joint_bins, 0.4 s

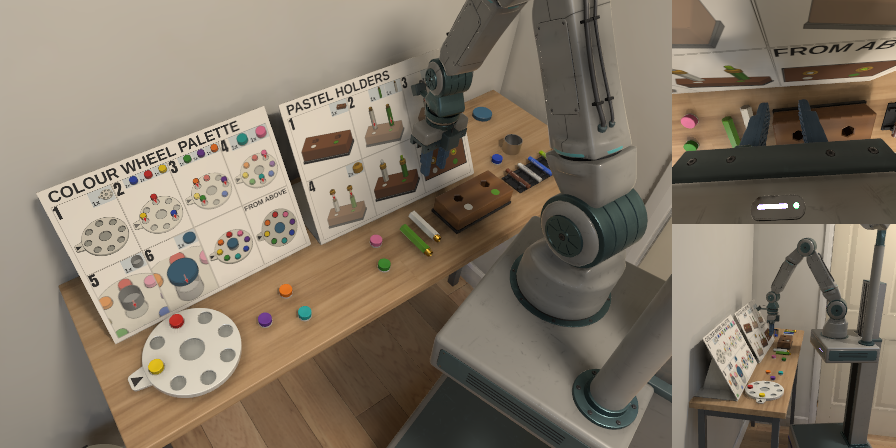R joints 20 26 -5 129 6 26 -12, 409 -156 93, 0 1 -100, -30 -95 -1, 33. Torso joints 580. Base. Camera -2 668 893, 43 -52 -74, -77 -64 0

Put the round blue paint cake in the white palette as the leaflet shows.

177 137 129 109 127 138 81 77 128 128 128 128
